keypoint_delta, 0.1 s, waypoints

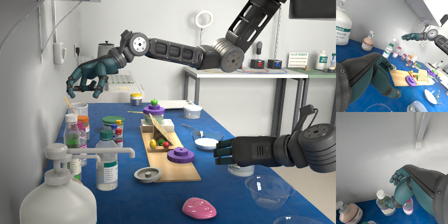R -226 198 942, -11 72 -69, -99 0 16, 54, tips 15 13 124, 23 81 125, 6 82 125, -10 40 66. L 176 293 786, -11 44 89, 99 1 12, 66, tips 15 -6 125, 21 -87 125, 4 -87 125, -12 -88 122. Base. Camera 433, 1 25 97, 100 -3 0

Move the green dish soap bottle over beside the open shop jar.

R490510490505500499496500500t500500500i500500500m500500500r500500499 L501500500504500501495500500t500500500i500500500m500500500r500500500
